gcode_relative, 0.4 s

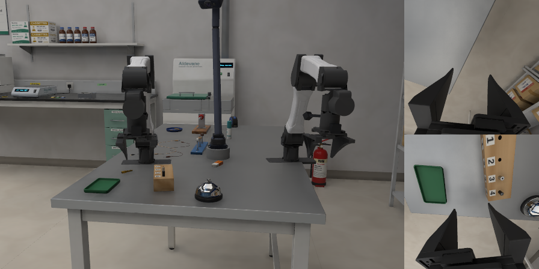R 400 -292 114, -3 -1 -100, -8 100 0, 68. L 399 291 112, 2 -3 -100, -5 100 -3, 75. Camera 1528 -158 404, -98 6 -19, 6 100 0

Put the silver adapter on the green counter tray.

T1 G91 G1 X-8.2 Y10.6 Z0.1 A5.5 B-6.6 C7.3 S52.0
